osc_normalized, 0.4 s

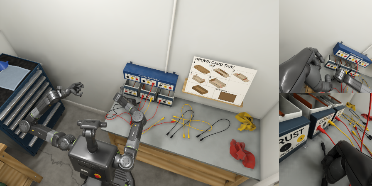R 638 -39 13, 24 6 -97, 26 -97 1, 0, tips 21 44 81, 17 48 125, 6 44 75, -10 40 66, -22 39 60. L 422 256 372, 31 -85 -43, -94 -34 0, 24, tips 17 -20 106, 16 -75 108, 6 -43 74, -10 -40 66, -21 -39 60. Base. Camera -318 -449 1602, 56 20 -81, 32 -95 -1

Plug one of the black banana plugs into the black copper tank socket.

[-0.224, 0.024, -0.002, 0.000, 0.000, 0.000, 1.00, 0.000, 0.000, 0.000, 0.000, 0.000, 0.000, 0.000, 0.000, 0.000, 0.000, 0.000, 0.000, 0.000, 0.000, 0.000, -0.001, -0.001, 0.000, 0.000, 0.000, 0.000, 0.50, 0.000, 0.000, 0.000, 0.000, 0.000, 0.000, 0.000, 0.000, 0.000, 0.000, 0.000, 0.000, 0.000, 0.000, 0.000, 0.000, 0.000, 0.000]
